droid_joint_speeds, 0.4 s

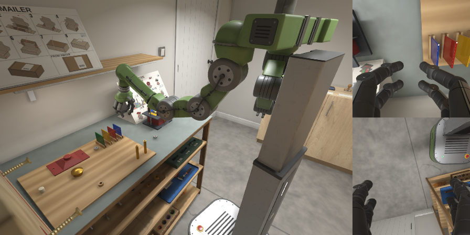R joints 73 -55 86 81 120 147 -42, 164 -463 90, 0 0 -100, 0 100 0, 126, tips 18 -74 147, 18 74 147, -18 74 147, -18 -74 147. L joints 17 29 30 61 129 139 26, 634 352 147, 19 1 -98, -9 100 -1, 26, tips 19 21 147, 18 -21 147, -18 -21 147, -18 21 147. Torso joints 754. Base. Camera -272 745 635, 66 -58 -48, -65 -76 3

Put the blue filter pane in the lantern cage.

[0.00, 0.00, 0.00, 0.00, 0.00, 0.00, 0.00, 0.00, 0.000, 0.000, 0.000, 0.000, 0.000, 0.000, 0.000, 0.000, 0.000, 0.000, 0.000, 0.000, 0.20, 0.13, -0.22, -0.10, 0.11, -0.23, 0.26, 0.79, 0.000, 0.000, 0.000, 0.000, 0.000, 0.000, 0.000, 0.000, 0.000, 0.000, 0.000, 0.000, 0.000, 0.000, 0.000, 0.000]
